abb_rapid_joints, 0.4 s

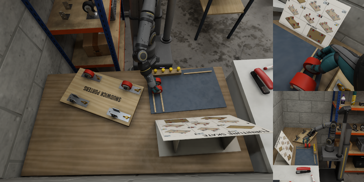R joints 34 -12 22 133 57 37 -47, 424 46 71, -2 38 -92, 100 6 0, 19, tips 13 22 104, 21 53 106, 6 54 105. Torso joints 410. Base. Camera 842 -33 890, -44 -4 -90, 1 100 -5
MoveAbsJ [33.7,-11.7,22.3,132.5,57.0,37.5,-47.1], vmax, fine, tool0;
g_MoveTo 18.7;
Set_thumb [12.8,22.0,104.4];
Set_index [20.9,52.9,105.8];
Set_middle [6.1,53.7,105.4];
Set_torso [409.9];
Set_base [0.0,0.0,0.0];

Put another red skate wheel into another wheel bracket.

MoveAbsJ [42.2,-12.5,23.7,117.5,45.7,49.7,-32.7], vmax, fine, tool0;
g_MoveTo 4.1;
Set_thumb [14.9,41.7,97.8];
Set_index [18.7,42.1,101.8];
Set_middle [5.3,44.7,102.0];
Set_base [0.0,0.1,0.0];
